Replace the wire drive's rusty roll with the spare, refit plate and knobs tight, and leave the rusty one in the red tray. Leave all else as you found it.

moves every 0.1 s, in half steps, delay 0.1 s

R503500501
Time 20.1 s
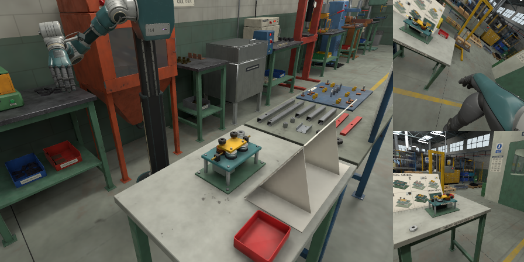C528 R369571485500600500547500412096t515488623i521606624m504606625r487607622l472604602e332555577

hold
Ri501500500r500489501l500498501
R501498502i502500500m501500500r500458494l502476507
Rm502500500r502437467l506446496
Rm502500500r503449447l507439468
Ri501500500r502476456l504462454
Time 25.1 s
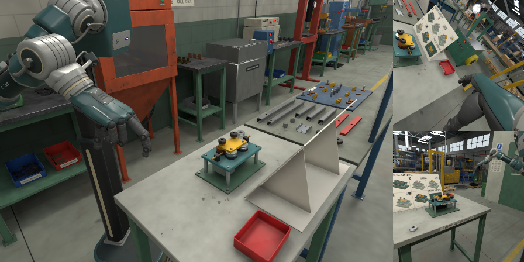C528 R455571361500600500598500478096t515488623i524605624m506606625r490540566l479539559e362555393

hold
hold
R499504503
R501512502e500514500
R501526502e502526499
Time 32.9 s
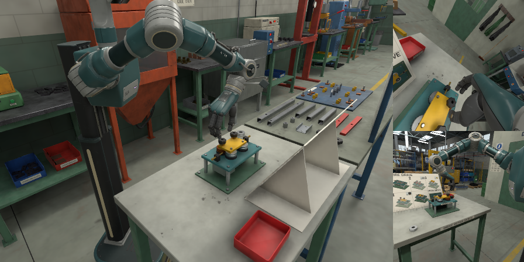C528 R520600434500600500428500431049t515515624i523578625m506579625r490540566l479539560e476514417

R492508506e501496513
R496510506e504502509
R497508503e504504505
Re503504501
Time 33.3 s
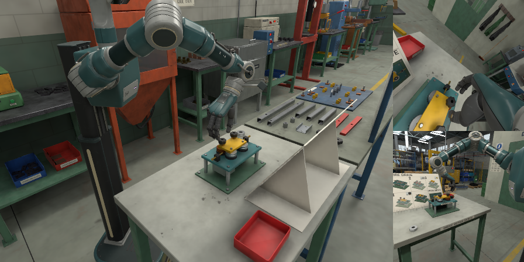C528 R519602435500600500428500431049t515515624i523578625m506579625r490540566l479539560e476514419

hold
hold
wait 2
R498498505
hold
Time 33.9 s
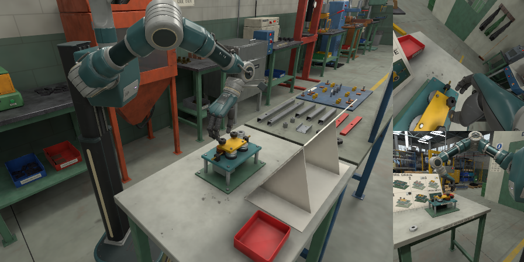C528 R519602435500600500428500431049t515515624i523578625m506579625r490540566l479539560e476514419

hold
hold
R499512503t500503500i500497500m500497500e505504506
R499524503t500505500i500495500m500495500e509508511
R499530503t500505500m500495500e511512510
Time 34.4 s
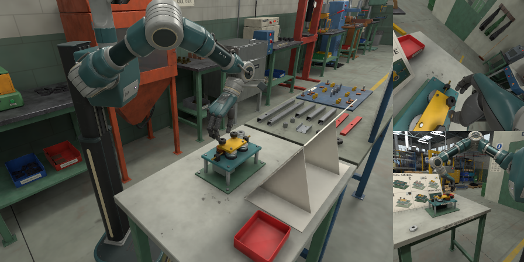C528 R519603435500600500428500431048t515515624i523578625m506578625r490540566l479539560e476514419

R498526501t500505500i500495500m500495500e510512507
R496516502t500504500i500495500m500495500e506508504
R497506503t500504500i500495500m500495500
Rt500504500i500495500m500495500
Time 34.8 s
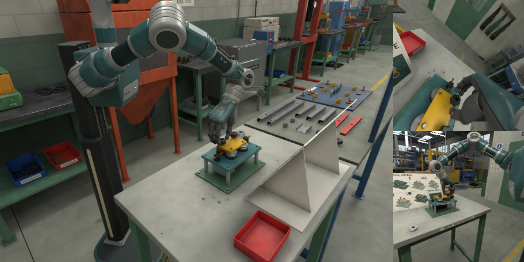C528 R519608435500600500428500431035t515521624i523571625m506572625r490540566l479539560e478515421

R499500503t500504500i500495500m500495500
Rt500504500i500495500m500495500
Rt500505500i501500500m500495500
Rt500505500i500501500m500495500
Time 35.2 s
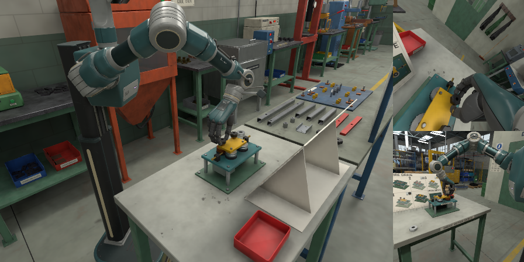C528 R519608435500600500428500431025t515526624i523566626m506565625r490540566l479539560e478515421

Rt500501500i500498500m500499500
Rt500509498i499494499m500496498r500500498l500500499
Rt501515495i499490497m500492496r500500497l501500497
R499500503500498500500t501516495r500500497
R498500501500484500500t502516495i499490497m500491496r500500497l501501497e499504492
